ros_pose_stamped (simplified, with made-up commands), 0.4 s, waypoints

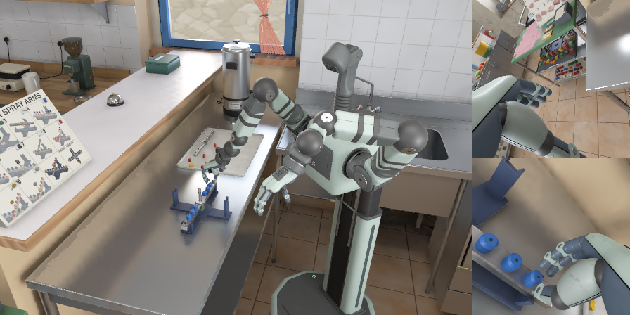R 450 -321 79, 1 -1 -100, 63 -78 1, 18, tips 12 24 104, 21 53 105, 5 54 105, -8 36 47. L 495 268 354, 0 0 -100, -100 0 0, 81, tips 13 10 103, 18 -89 104, 3 -89 105, -11 -90 102. Base. Camera 975 1039 1005, -38 -79 -49, -90 43 0
right_pose: {position: {x: 0.4499, y: -0.3206, z: 0.0786}, orientation: {x: 0.943, y: 0.332, z: 0.004, w: 0.005}}
right_gripper: {position: 0.0175}
right_thumb: {thumb_x: 0.0121, thumb_y: 0.0235, thumb_z: 0.1040}
right_index: {index_x: 0.0207, index_y: 0.0530, index_z: 0.1051}
right_middle: {middle_x: 0.0050, middle_y: 0.0543, middle_z: 0.1048}
right_ring: {ring_x: -0.0083, ring_y: 0.0358, ring_z: 0.0470}
left_pose: {position: {x: 0.4947, y: 0.2685, z: 0.3538}, orientation: {x: 0.707, y: -0.707, z: 0.000, w: 0.001}}
left_gripper: {position: 0.0806}
left_thumb: {thumb_x: 0.0126, thumb_y: 0.0103, thumb_z: 0.1033}
left_index: {index_x: 0.0178, index_y: -0.0890, index_z: 0.1043}
left_middle: {middle_x: 0.0034, middle_y: -0.0895, middle_z: 0.1053}
left_ring: {ring_x: -0.0106, ring_y: -0.0901, ring_z: 0.1021}
base: {forward: 0.0000, left: 0.0000, turn_left: 0.000}

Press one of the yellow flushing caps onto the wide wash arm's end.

right_pose: {position: {x: 0.4222, y: -0.3799, z: 0.1103}, orientation: {x: 0.937, y: 0.349, z: 0.006, w: 0.003}}
right_gripper: {position: 0.0324}
right_thumb: {thumb_x: 0.0121, thumb_y: 0.0165, thumb_z: 0.1040}
right_index: {index_x: 0.0198, index_y: 0.0614, index_z: 0.1051}
right_middle: {middle_x: 0.0050, middle_y: 0.0613, middle_z: 0.1048}
right_ring: {ring_x: -0.0082, ring_y: 0.0336, ring_z: 0.0532}
left_pose: {position: {x: 0.4938, y: 0.2687, z: 0.3541}, orientation: {x: 0.707, y: -0.707, z: 0.000, w: 0.001}}
